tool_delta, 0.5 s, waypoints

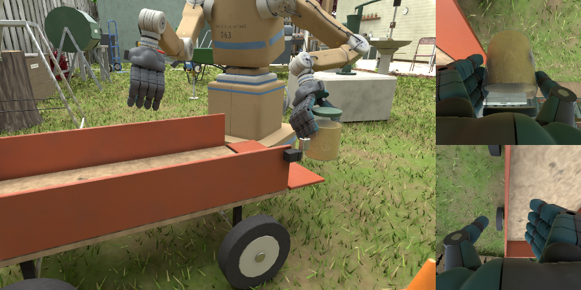R -277 194 1028, -21 97 -12, 45 -2 -89, 89, tips 0 -60 181, 43 56 184, 14 56 184, -14 56 184, -43 56 184. L 379 296 1015, 21 81 -55, 93 0 36, 110, tips 0 73 180, 43 -63 183, 14 -63 183, -14 -63 183, -43 -63 183. Camera 681, 0 34 94, 100 0 0

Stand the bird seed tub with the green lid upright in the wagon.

R500500500500500500501t500499500i500500500m500500500r500500500l500500500 L493339458505499507485t500473501i500512500m500512500r500512500l500512500
